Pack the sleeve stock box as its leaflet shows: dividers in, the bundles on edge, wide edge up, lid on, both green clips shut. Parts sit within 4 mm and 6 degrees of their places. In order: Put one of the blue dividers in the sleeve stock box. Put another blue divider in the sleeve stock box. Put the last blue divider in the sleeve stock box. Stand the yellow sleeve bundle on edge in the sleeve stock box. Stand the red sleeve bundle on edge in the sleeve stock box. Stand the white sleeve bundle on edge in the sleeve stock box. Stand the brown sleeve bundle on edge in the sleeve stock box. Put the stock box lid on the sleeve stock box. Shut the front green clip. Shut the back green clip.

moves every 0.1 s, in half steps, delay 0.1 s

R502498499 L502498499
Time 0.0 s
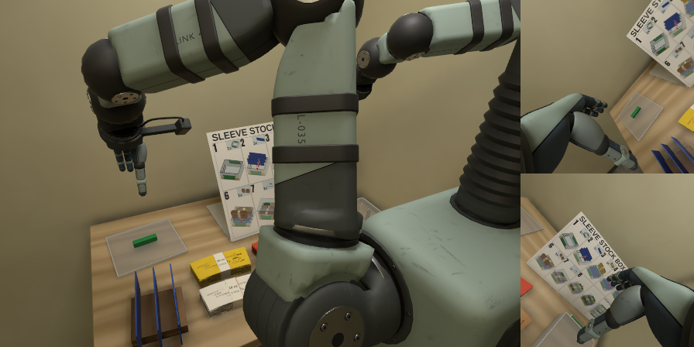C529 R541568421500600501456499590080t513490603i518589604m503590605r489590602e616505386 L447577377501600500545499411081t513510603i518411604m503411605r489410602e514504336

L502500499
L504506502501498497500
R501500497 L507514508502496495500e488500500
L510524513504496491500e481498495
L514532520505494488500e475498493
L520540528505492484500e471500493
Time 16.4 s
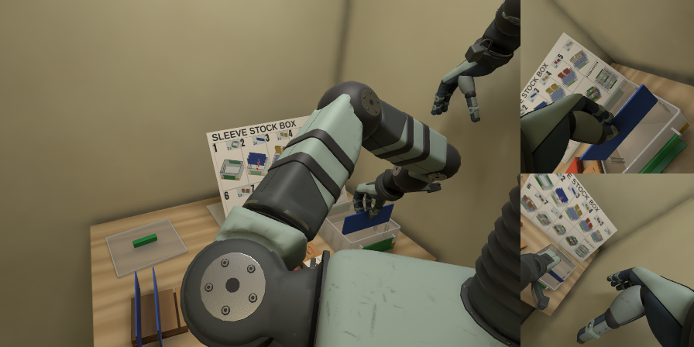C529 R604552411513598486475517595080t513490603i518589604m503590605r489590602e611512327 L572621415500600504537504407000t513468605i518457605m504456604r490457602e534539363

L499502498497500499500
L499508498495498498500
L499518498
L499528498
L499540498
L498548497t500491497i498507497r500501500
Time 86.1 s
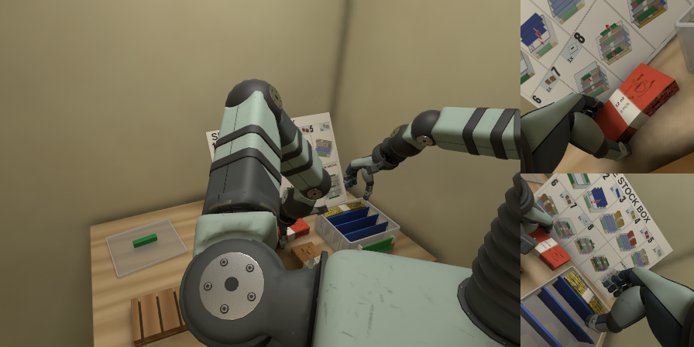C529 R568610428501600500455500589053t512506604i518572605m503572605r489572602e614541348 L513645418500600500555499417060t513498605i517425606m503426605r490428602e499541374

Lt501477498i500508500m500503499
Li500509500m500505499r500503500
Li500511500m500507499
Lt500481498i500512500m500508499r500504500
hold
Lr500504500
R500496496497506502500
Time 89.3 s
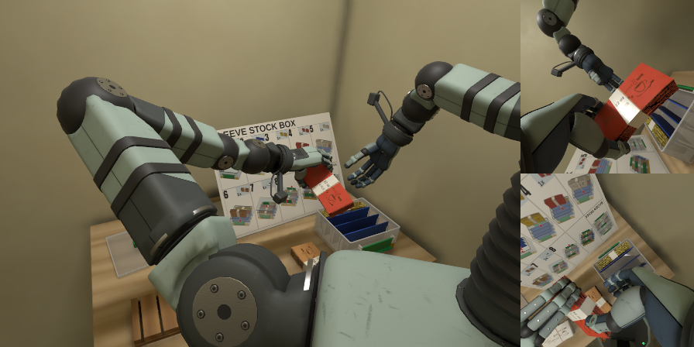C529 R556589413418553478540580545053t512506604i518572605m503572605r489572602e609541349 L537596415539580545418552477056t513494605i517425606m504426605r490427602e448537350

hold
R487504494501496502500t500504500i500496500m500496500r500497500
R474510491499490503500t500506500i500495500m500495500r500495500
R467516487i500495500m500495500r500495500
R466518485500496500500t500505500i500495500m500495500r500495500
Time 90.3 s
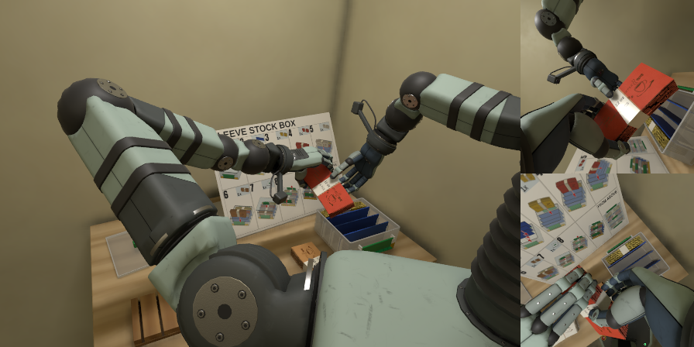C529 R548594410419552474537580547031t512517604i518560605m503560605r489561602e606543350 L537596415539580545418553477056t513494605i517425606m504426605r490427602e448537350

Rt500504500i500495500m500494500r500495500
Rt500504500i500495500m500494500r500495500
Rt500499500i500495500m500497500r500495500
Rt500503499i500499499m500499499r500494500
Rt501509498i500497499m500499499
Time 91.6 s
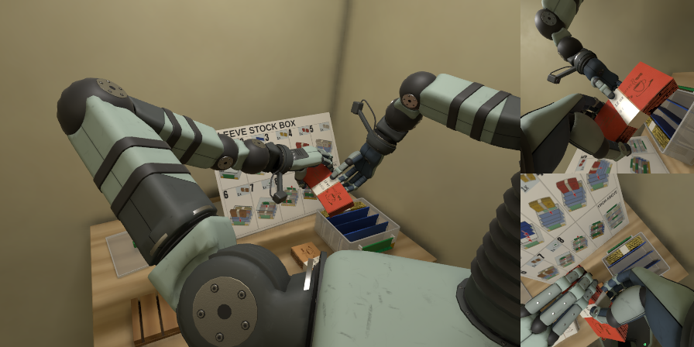C529 R548594410419552474537580547023t513519604i518555605m503555605r490554602e606543350 L537596415539580545418552477060t513497604i518423605m504424605r490426602e448537350

L499494494t500502500i500497500m500497500r500497500
L496484489t500508500i500493500m500494500r500492500
L490472483t500511500i500491500m500491500r500490500
L480456472t500511499i500492499m500489500r500489500e471498461
R502498495502498499500 L472450463499506503500i500495499
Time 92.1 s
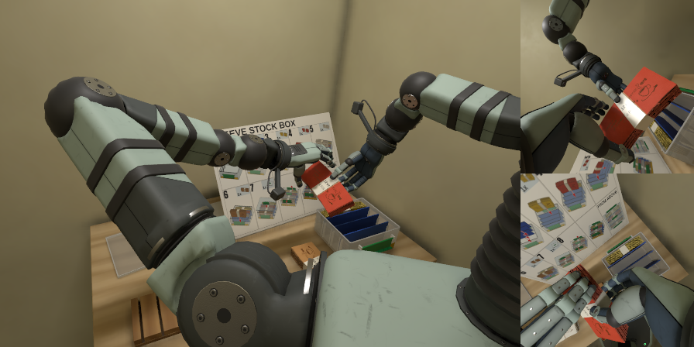C529 R548594411419552474537580547022t513520604i518555605m503555605r490554602e606543350 L534590412539580545418553477081t513508604i518413605m504415606r490416602e444536345

R503500498509490495500t499511497 L465470455497526511500r500494500
R507502505517478490500 L460504449492546518500
R515504514527464482500 L458540450490556522500
R521506520536454478500 L458562450490560524500
R526510526541448475500 L458574450491560526500
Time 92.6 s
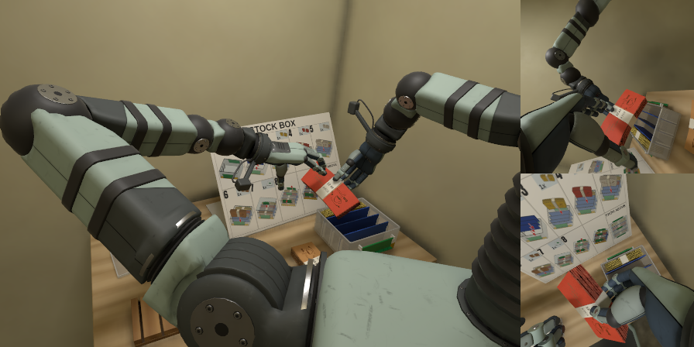C529 R550595412430564468533569564022t513520604i518555605m503555605r490554602e604542349 L525592401541587528409541503081t513510603i518411604m504411606r490409602e440537338

R530512524542448476500 L460574449493558525500
R532512523540448477500 L460572449496560525500
R533512525539448476500 L460570449497560527500
R530516524539448476500 L459568448500558528500
R527518524540448477500 L457566449500558528500
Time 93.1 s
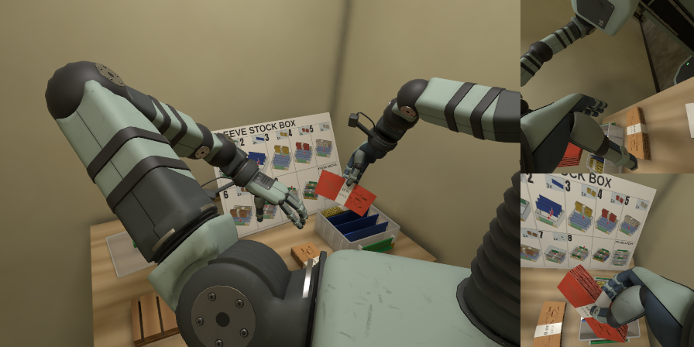C529 R560599421467590471503532595022t513520604i518555605m503555605r490554602e604538348 L512613386527596504419520554081t513510603i518411604m504411606r490409602e453530349

R528520521538448478500 L457562449501556527500
R528522521536450478500 L462558453503554526500
R523526517532456480500 L467552459504550523500e584482539
R518526511530462483500 L471546466505544520500
R512526505523470487500e519514505 L479538475503534517500
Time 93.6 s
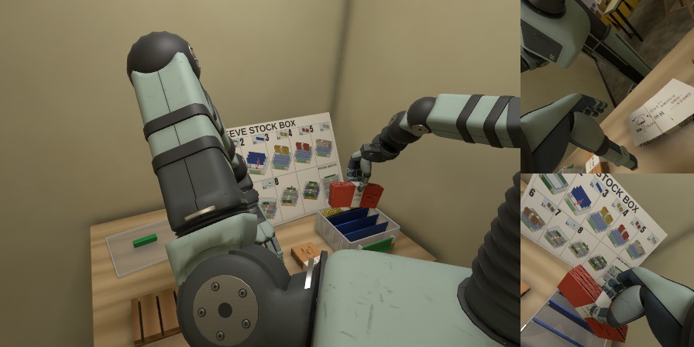C529 R566605427493599490469508595022t513520604i518555605m503555605r490554602e609537347 L502627376508600499446505584081t513510603i518411604m504411606r490409602e470524357

R508522502516478491500 L487530482502524512500
R504516500509486495500t498511498 L495522491502514508500
R503510498505492497500 L499514494500508504500
hold
hold
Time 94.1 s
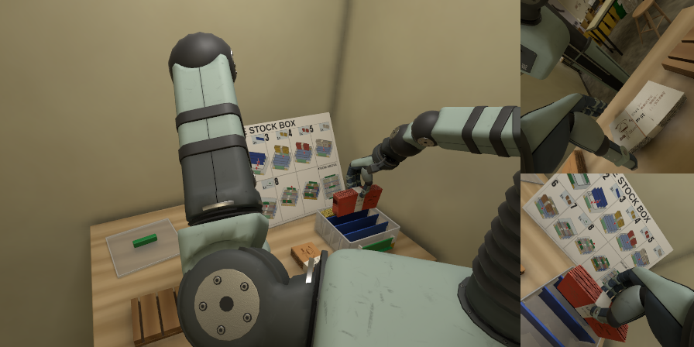C529 R568610428501600500455501589023t513520604i518555605m503555605r490554602e612539348 L499633373500600500461501592081t513510603i518411604m504411606r490409602e482524362

L502498499
hold
R501498497
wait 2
R502500499502500499500
R503506501
R502522499
R502538499
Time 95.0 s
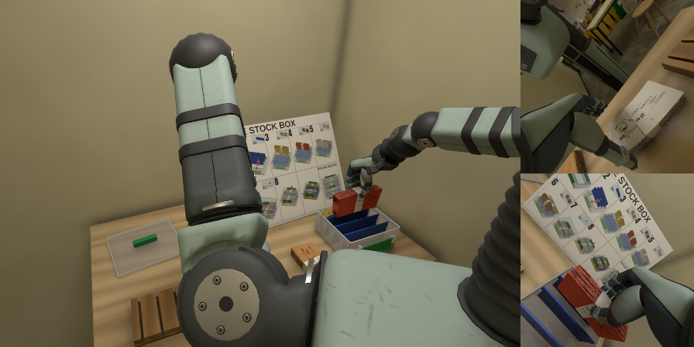C529 R568611428501600500455500589023t512520604i518555605m503555605r490554602e612540348 L499633373500600500461500592081t513510603i518411604m504411606r490409602e482524362

R501556497501498502500
R501564497
R502556496
R502538496
R501520497
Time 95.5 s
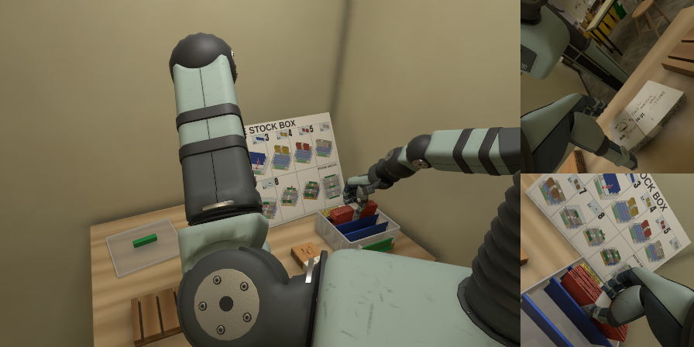C529 R568626429500600500454500589023t512520604i518555605m503555605r490554602e612548351 L499633374500600500461500592081t513510603i518411604m504411606r490409602e482524362

R501510497
hold
Ri499494498m501498500r500497499
hold
hold
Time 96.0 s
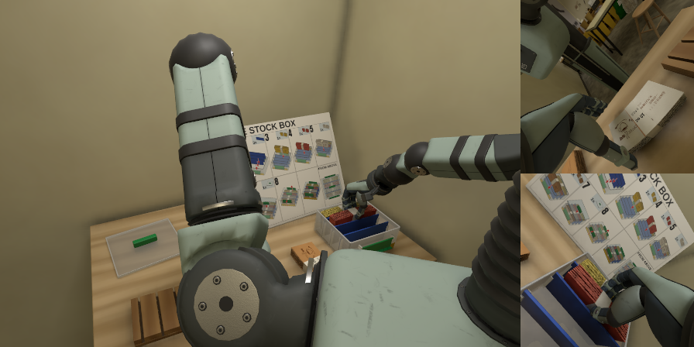C529 R568628429501600501454500589023t512520604i518555605m503555605r490554602e612549351 L499633373500600500461500592081t513510603i518411604m504411606r490409602e482524362

Rt500506499i500497500m500499500r500499499 L502516496500502500500t500493501i500503501m500503500r500504500
R501500497t501500500i501500500m499500500r501500500 L504534495t500491501i500505501m500505500r500505500
R501500497t500499500i501501500m499501500r500501500 L504546495t500492501
R501498497i500501500 L502546496t500494500i500505500m500504500r500504500
R501494497t499500500i500501500m500502500r500501500 L502536496t500495500i500505500m500504500r500504500
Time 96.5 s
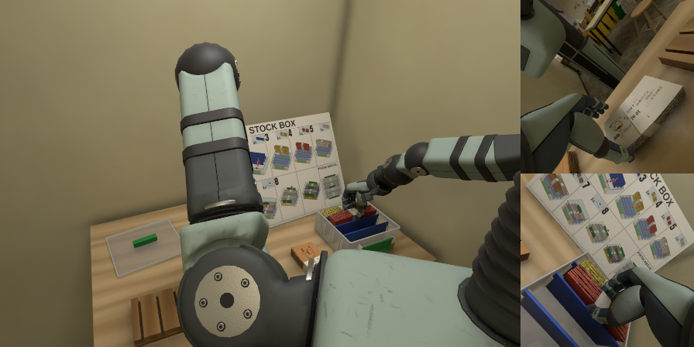C529 R568628429501600501454500589025t513518605i518556605m503556606r490555602e612549351 L499641373500600499462501592073t513502604i518416605m504415605r490414603e484530367

R501492497t500499500i500501500r500502500 L501520497t500495500m500504500r500504500
R502484496t500495500i500505500m500505500r500505500 L501508497t500494500i500505500m500505500r500504500
R502472495t500493500i500509500m500509500r500511500 Lt500494500i500504500m500505500r500504500
R501454497t500490500i500512500m500512500r500513500 Lt500494500i500504500m500505500r500504500
R500436496502502499500t500491500i500511500m500511500r500512500 Lt500499500i500499500m500505500r500504500
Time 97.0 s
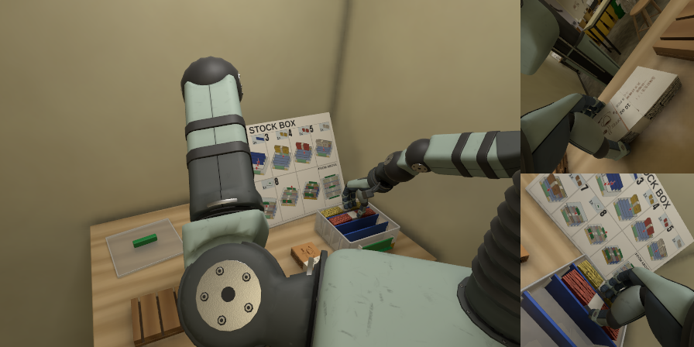C529 R568624428500600501454500589037t512513605i518563605m503563606r490563603e612546350 L499645373500600499462501592061t513495604i518423605m504422605r490421602e484533368

R493412479512506500500t500495500 Lt500496500i500502500m500501500r500505500
R484394456522510502500e528428461 Lt500487500i500507501m500502500r500505500
R472390431530514504500 Lt501479498i500511500m500504499r500501500
R462400413531518503500 L502496496t501477497i500511500m500505499r500502500
R457416405533518502500 L501486497i500512500m500506500
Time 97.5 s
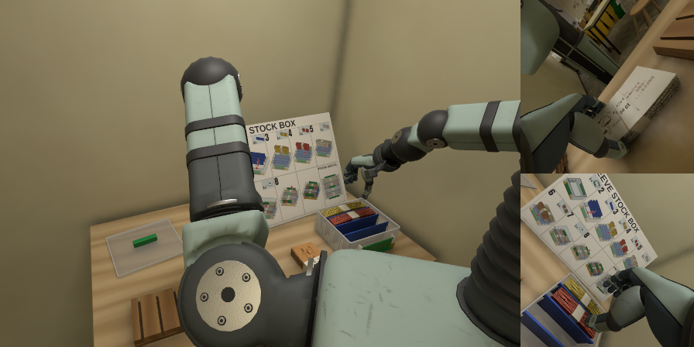C529 R564603421500599514460487591053t512506605i518572605m503572606r490572603e617531342 L499645373500600499462501592058t513494605i518424606m504423605r490423602e484533368

R453428405532518500500 L501476502500498500500m500506500
R456442410529518498500 L501464511498482504500t500480498r500503500
R458456422524518498500 L506458522494464510500
R466472441520516498500 L510460542492450514500
R475488459517514497500 L516466557488442516500
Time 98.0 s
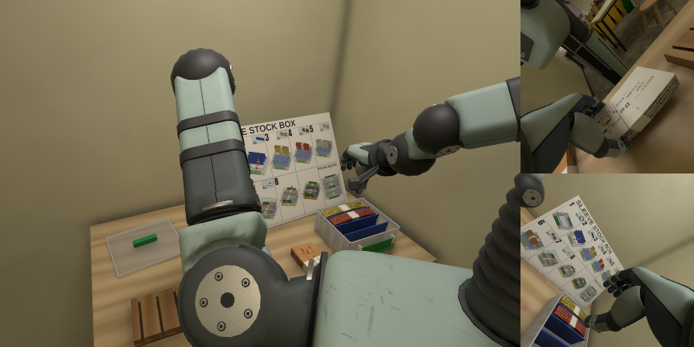C529 R551584398506590542475460588053t512506605i518572605m503572606r490572603e602512327 L500637376496600497447501585057t514493605i518424605m503423605r490423602e478529365

R487502482510510497500 L522472563488438519500
R497510495 L524474562486436520500
R502506499503502501500 L529476559487436521500
R503502498 L532476556485438522500
L533474550485438522500
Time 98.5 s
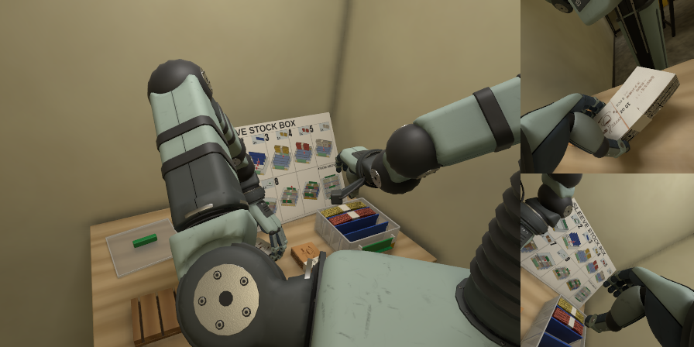C529 R549584395510587548480454587053t512506605i518572605m503572606r490572603e594512326 L506631392484597479410495544057t513493605i518424605m503423605r490423602e473535366

L533474546483438523500t499479497
L537472541484438525500
L540472537483440526500
L542470534483442526500
L543470526481442527500
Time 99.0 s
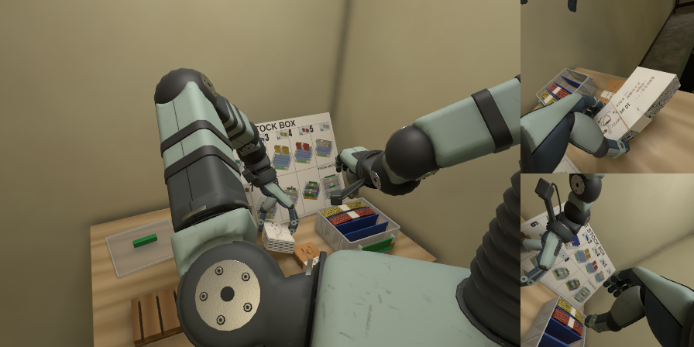C529 R549584395510587548480454587053t512506605i518572605m503572606r490572603e594512326 L515624403481588456403476493057t512493605i518424605m503423605r490423602e476537368

L544468521479442528500
L544464517479442528500
L545462511477444529500
L547462506477444529500
L548462503476446530500
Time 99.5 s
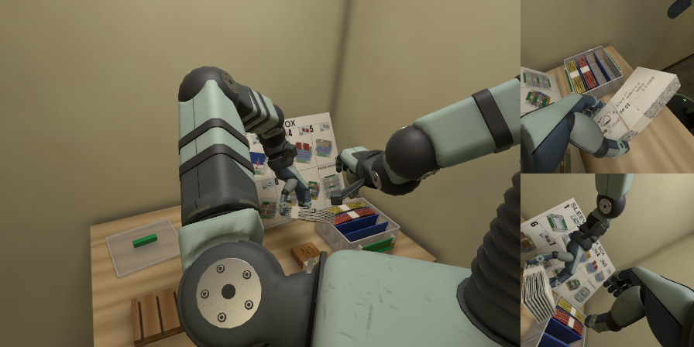C529 R549584395510587548480454587053t512506605i518572605m503572606r490572603e594512326 L526615407489573432427448456057t512493605i518424605m503423605r490423602e486536370

L546460497473446529500
L546462492473448529500
L543462487475450528500e554504506
L538466485475456525500e550504504
L531472485478462522500e545504502
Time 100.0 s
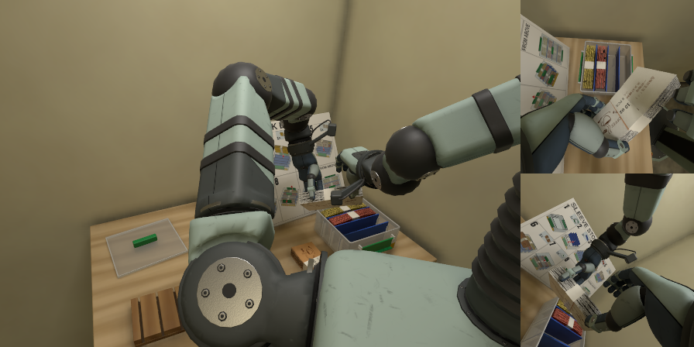C529 R549584395510587548480454587053t512506605i518572605m503572606r490572603e594512326 L538605406508554416469422446057t512493605i518424605m503423605r490423602e498535371

L521480488482470517500
L513488490486478512500
L505494493492488507500
L502498495496494505500
hold
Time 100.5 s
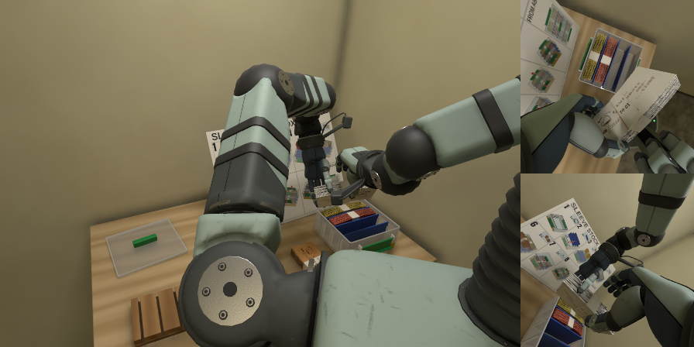C529 R549584395510587548480454587053t512506605i518572605m503572606r490572603e594512326 L543601404519545413489413452057t512493605i518424605m503423605r490423602e503535371

L501498497500498500500
L501498497
hold
R502500499t500502500i500499500m501498500r500499500
R508506514502504499500t500505500i500495500m501494500r500495500
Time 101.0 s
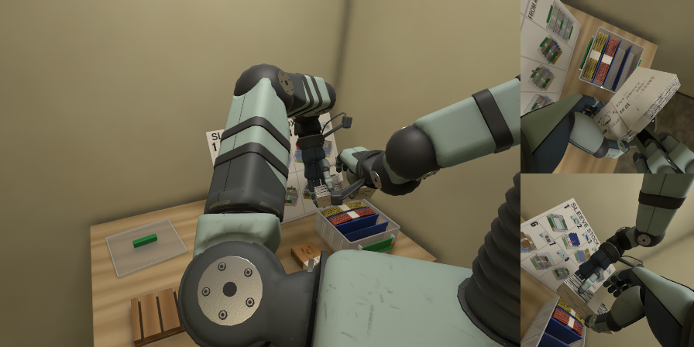C529 R549584395510587548480454587053t512506605i518572605m503572606r490572603e594512326 L542601404520545413491413452057t512493605i518424605m503423605r490423602e503535371

R516514528503506498500
R515526531t500504500i500495500m500494499r500495500
R508530523t500504500i500495500m500494499r500495500
R505526513t500504500i500495500m500494500r500495500
R504516507t500504500i500495500m500495500r500494500
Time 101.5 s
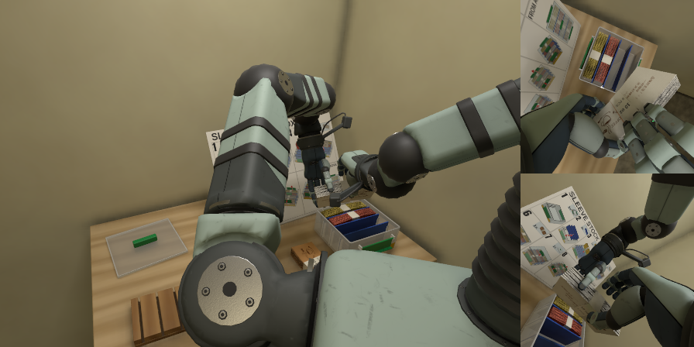C529 R551590402512586549482453587039t512512605i518565605m504563605r490565603e593516331 L542601404520545413490413452057t512493605i518424605m503423605r490423602e503535371

R503508501t500504500i500495500m500495500r500494500
Rt500505500i500495500m500495500r500494500
R501500497t500505500i500494500m500495500r500494500
Rt500505500i500494500m500495500r500494500
Rt500505500i500494500m500499500r500494500 Lt501480497i499512500r501504500
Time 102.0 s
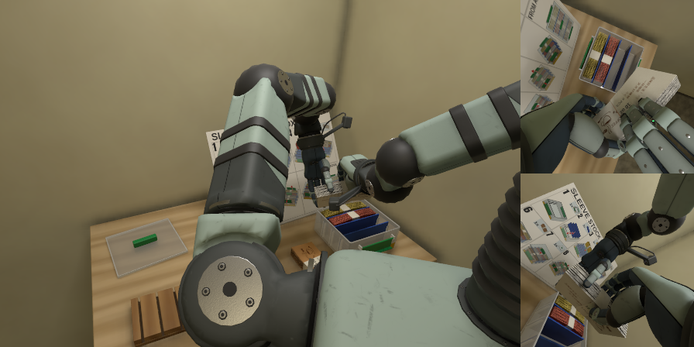C529 R552591403512586549482453586026t513518605i518557606m504556606r490556603e592517332 L542601404520545413490413452057t512493605i518424605m503423605r490423602e503535371

Rt500500499r500499499
Rt500506499i500498499m500498499r500498499
Rt501511498i499496499m500497499r500497499
Rt501515497i499494498m500496499r500498499
Rt501513497
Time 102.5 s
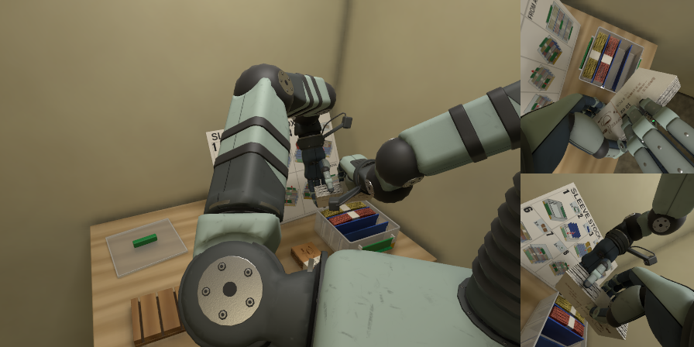C529 R552592403512586549482453587023t513519605i518555606m504555605r489554603e592517332 L542601404520545413490413452057t513493604i517424605m503423605r490423602e503535371

Rt501514497i500493498m500495499 Lt501484499i500509500m500505500r500503500
Lt500495500i500503500m500502500r500501500
L502498499t500501500i500499500m500499500r500499500
hold
L500496500i500499500m500499500r500499500
Lt501500500i500499500m500499500r500499500
L499496503t500502500i500497500m500497500r500497500
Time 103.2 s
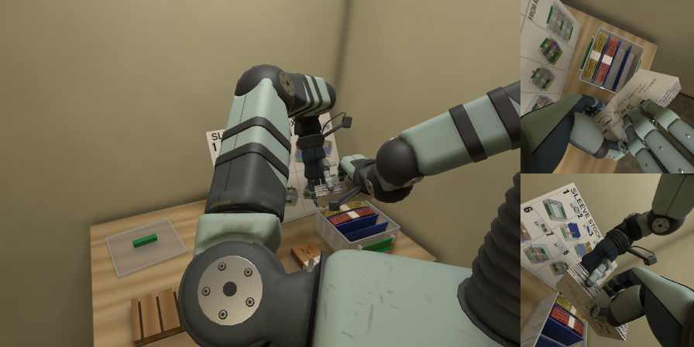C529 R552591403512586549482453586022t513520605i518555606m503554606r489554602e592517332 L542601404520545413490413452061t513495604i517422605m503422605r490422602e503535371

L497492511t500508500i500496501m500493500r500494500
L495486524t500513499i500491499m500491500r500491500
Rt499513497m500496498r500499500 L491476542t500512499m500492500r500494500
R505498497498500501500e511506507 L488472553503502498500t500509499i500495499r500495500
R518502495492494498500 L489484545519518494500r500497500
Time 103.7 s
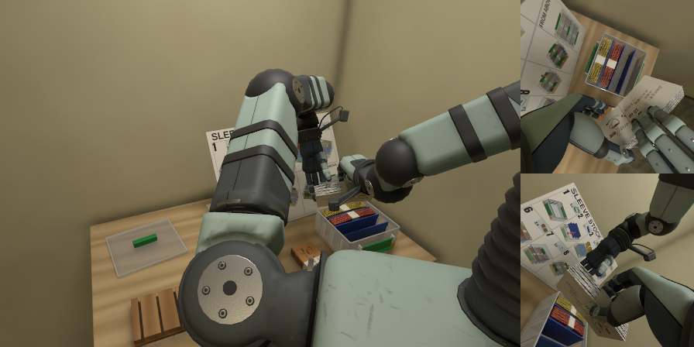C529 R552592403512586549482453587022t513520605i518555606m503554606r489554602e592517332 L541598410520545413490413452081t513506604i517413605m503412605r490413602e508537371

R536508491484486495500 L491504528539534487500
R558518497474478494500 L494526506548542484500
R573528511465474495500 L497542483551542485500
R568536539460474498500 L499552470551542485500
R553538562460476502500 L498556464553542484500
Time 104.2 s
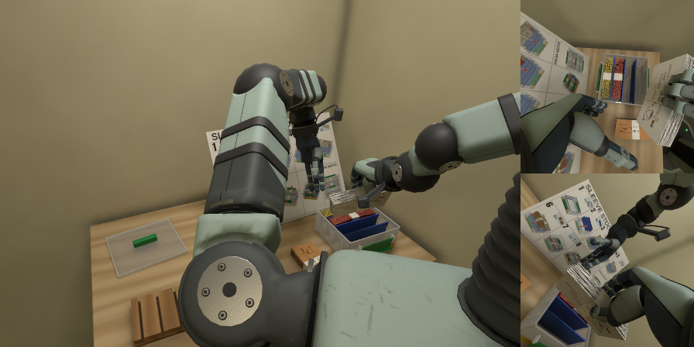C529 R564597403509595531467474591022t513520605i518555606m503554605r489554602e617520333 L538603416503572431462436433081t513511603i517411604m503411605r490410602e494532369

R535540570464482505500 L493560460553544484500
R521538566471488505500 L491560457554544486500
R510534550480492505500 L492560454550540488500
R504528532486494503500 L491560452548538487500
R502520515492496502500 L492556458544534489500
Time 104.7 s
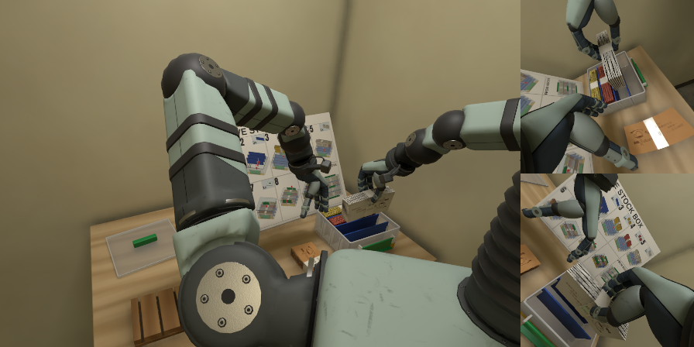C529 R571607418503600504456497590022t513520605i518555606m503554605r489554602e619532342 L536620407495595470429476433081t513511603i517411604m503411605r490410602e472533364

R500514504497498502500 L492552465538530490500
R502506499 L494544473528524493500
L495536482520516495500
L497524490512510498500
L500514496508506498500
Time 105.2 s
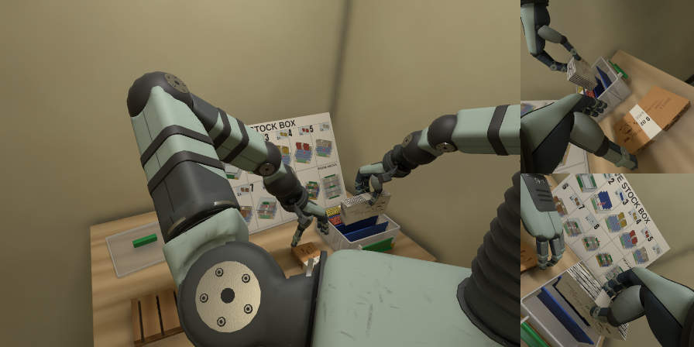C529 R571610420502600501454499589022t513520605i518555606m503554605r489554602e619534343 L535631401499600497416498447081t513511603i517411604m503411605r490410602e465538364

L501506497
L501502497
hold
hold
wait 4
R503504498501500502500
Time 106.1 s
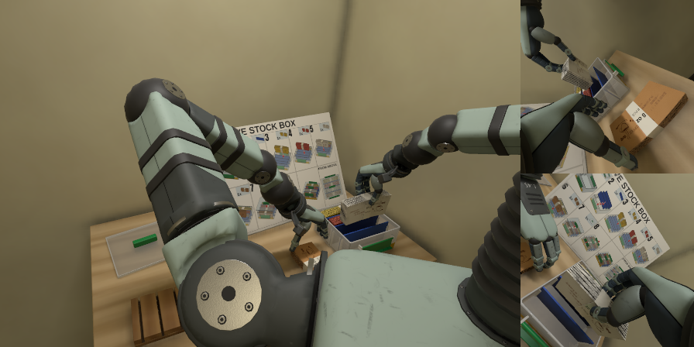C529 R571610420502600501455499589022t513520605i518555606m503554605r489554602e619534343 L535633401501600500414500449081t513511603i517411604m503411605r490410602e464540364

R506514499501502506500
R506528499
R503540498
R501552497e503538517
R501558497
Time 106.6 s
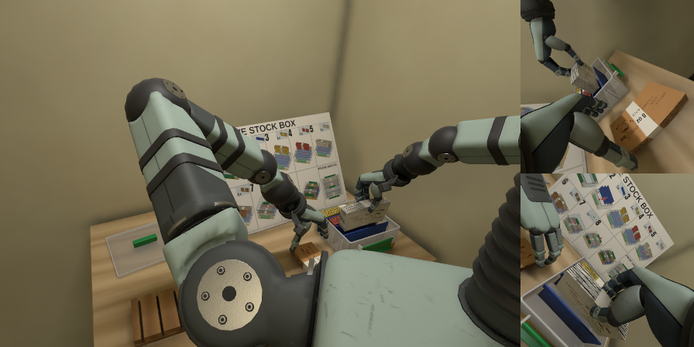C529 R572618420499600502455498589022t513520605i518555606m503554605r489554602e621539345 L535633401501600500414500449081t513511603i517411604m503411605r490410602e464540364

R501552497
R501536497
R501520497
R501508497
R501502497
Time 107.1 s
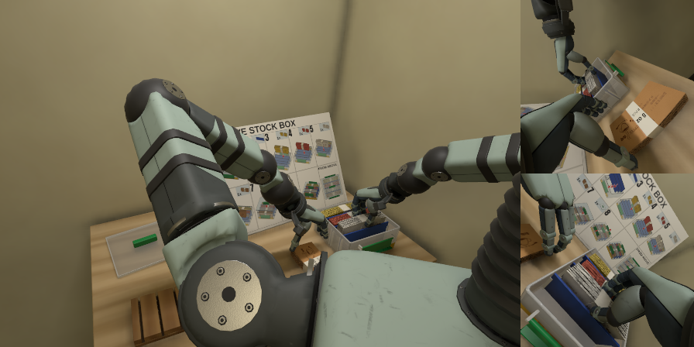C529 R572627420499600502455498589022t513520605i518555606m503554605r489554602e620544348 L535633401501600500414500449081t513511603i517411604m503411605r490410602e464540364

Rt498513497i500492498
hold
hold
hold
hold
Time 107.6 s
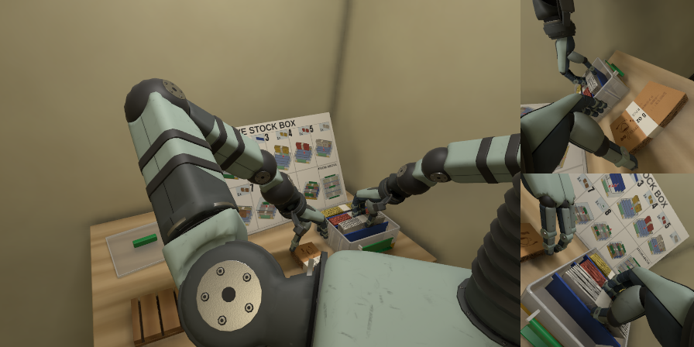C529 R572628420499600502455498589022t511519605i518554606m503554605r489555602e620545348 L535633401501600500414500449081t513511603i517411604m503411605r490410602e464540364

hold
Rt501513497i499493498
hold
hold
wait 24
Rt502513497r501499500
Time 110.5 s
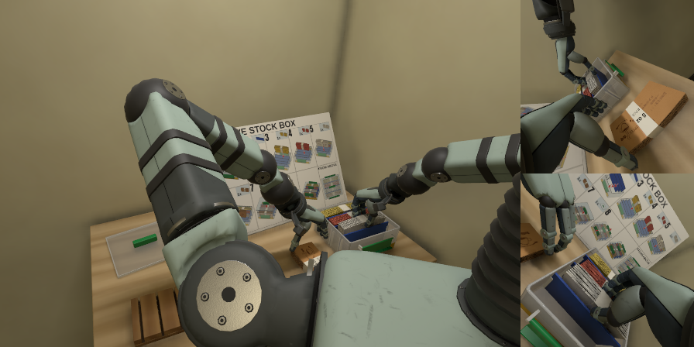C529 R572628420499600502455498589022t512519605i517554605m503554605r489555602e621545348 L535633401501600500414500449081t513511603i517411604m503411605r490410602e464540364

hold
hold
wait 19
Rt500513497i500493498r499499500
Rt500509498i500495498m500497499 L502502499t500493501i500504501m500502500r500502500
R501500497t500503500i500498500m500499500r500499500 L502518499t500490501i500507501m500505500r500505500
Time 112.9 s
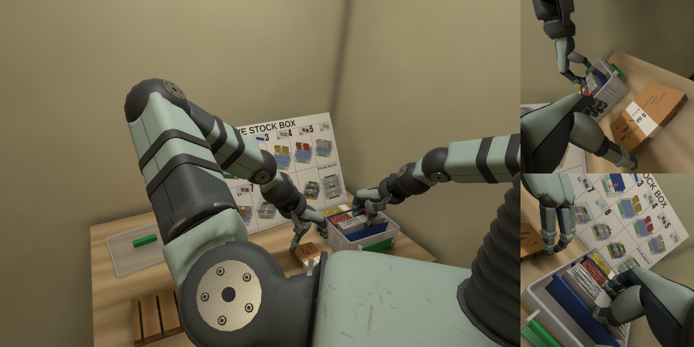C529 R572628420499600502455498589022t513519605i517554606m503554605r490554603e621545348 L535633401501600500414500449081t513511603i517411604m503411605r490410602e464540364

Rt500499500i500501500m500501500r501500500 L502536499500502500500i500507501r500505500
R500500500r501501500 L502546499t500493500i500505500m500505500r500505500
R500496500t500499500i500501500m500501500r500502500 L502544499t500494500i501504500m500505500r500505500
Ri500501500m500501500r500502500 L501534497t500493500i501504500m500505500r500505500
R502492496t500497500i500503500m500504500r500504500 L501520497t500493500i500505500m500505500r500505500e503522510
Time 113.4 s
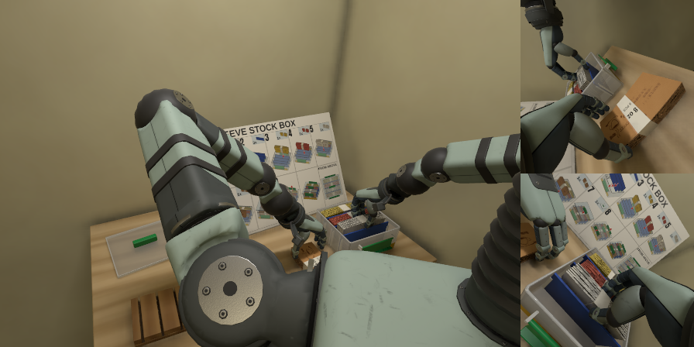C529 R572628420499600502455498589026t513517605i517556606m503556605r490556603e620545348 L535643401500600500414500449066t513498604i518421605m503418605r490418602e466546368

R502482496t500495500i500508500m500508500r500509500 L501508497t500493500i500505500m500505500r500505500
R501470497t500492500i500511500m500510500r500509500 Lt500498500i500499500m500505500r500505500
R501454497t500491500i500512500m500511500r500510500 Li500499500m500505500r500505500
R500436491503498498500i500509500m500509500r500509499 Lt500493500i500504500m500501500r500501500
R491410473517494493500 Lt501484500i500509501m500502500r500502500
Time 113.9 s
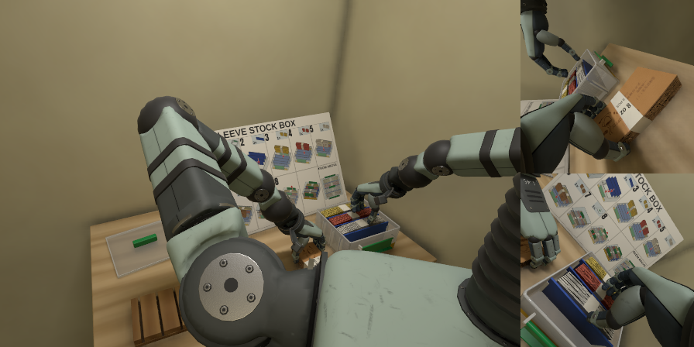C529 R572621420499600502455498589047t512509605i517569606m503568606r490567603e621539345 L535645401501600500414500449061t513496604i518422605m503424605r490424602e466548369

R478396446529490486500 Lt501476498i500512500m500504500r500502500
R469398421539490480500e500414443 Lt501476497r500503500
R462412404543492478500 L502496499i499512500m500506500
R462426400544494477500 L502486499t501479497r500504500
R464436403543498478500 L500470500497496499500
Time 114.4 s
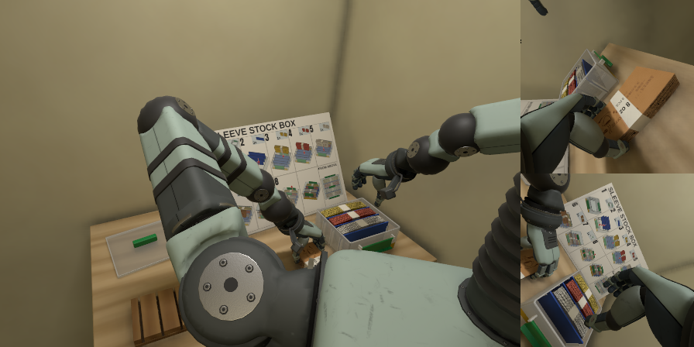C529 R565596404513594532447479582053t512506605i517572606m503572606r490572602e617517330 L535645401500600500414500449057t513492604i518423605m503423605r490423602e466547368

R469446412541500479500 L500450500485486497500t500479497i500513500
R476460429538502481500 L501434502470476492500
R488478454532502484500e411478468 L507426505456464488500
R496494477524502486500e435500495 L512426505448458486500
R502506495514502492500e467512514 L519430505442456487500
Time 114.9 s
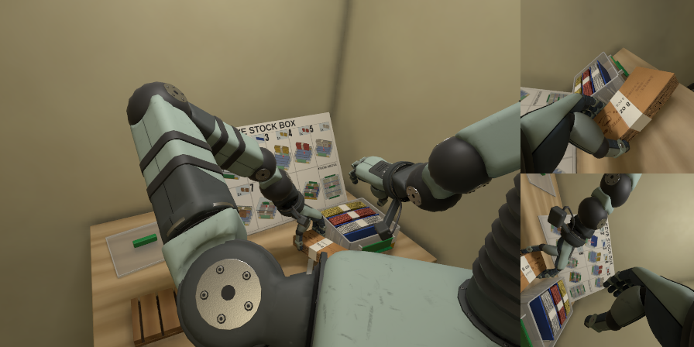C529 R558585388527576559442463573053t512506605i517572606m503572606r490572602e599506320 L535632401507598481423493437057t513492604i518423605m503423605r489423602e464541365

R504510502507502496500 L524436502441456485500
Re497510515 L532440500442456487500
R502500499 L539440496442456487500
L547444494443458489500
L551450492444460490500t499479497
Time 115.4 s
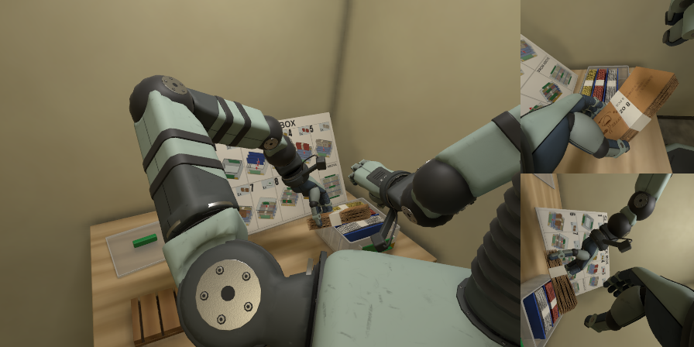C529 R558586388531570564441461571053t512506605i517572606m503572606r490572602e594509322 L544613400535572440452459423057t513492604i518424605m503423605r489423602e467539366

L552458491451466491500
L550466490458472491500
L539476492467478494500
L527484494475484496500
L514492497485490497500
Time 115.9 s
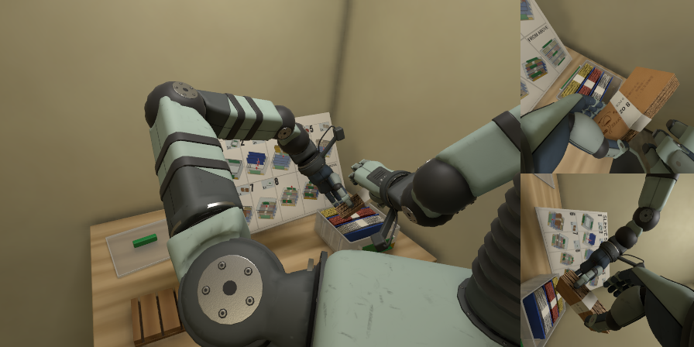C529 R558586388531570564441461571053t512506605i517572606m503572606r490572602e594509322 L555604398555545429467434432057t513492604i518424605m503423605r489423602e470542368

L505496497492494498500
hold
hold
hold
R511500515503500501500m500498500r500498500
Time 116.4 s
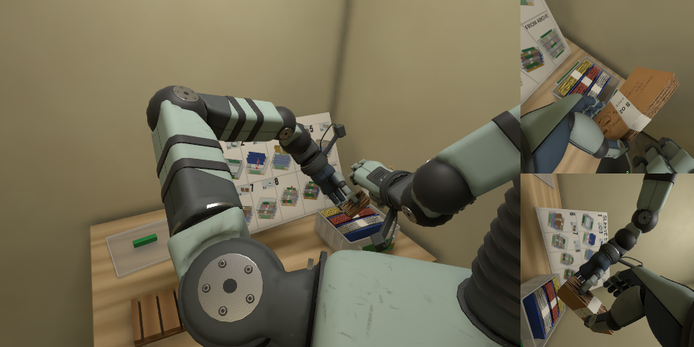C529 R558586388531570564441461571053t512506605i517572606m503572606r490572602e594509322 L557603398559539429469429436057t513492604i518424605m503423605r489423602e470544369

R517504530505498502500t500503500i500497500m500495500r500495500
R518516536m500495500
R514522529m500495500r500495500 L503498498
R511520519t500503500i500496500m500494500r500495500
R508512509m500494500r500495500 Lt498479497m501506499
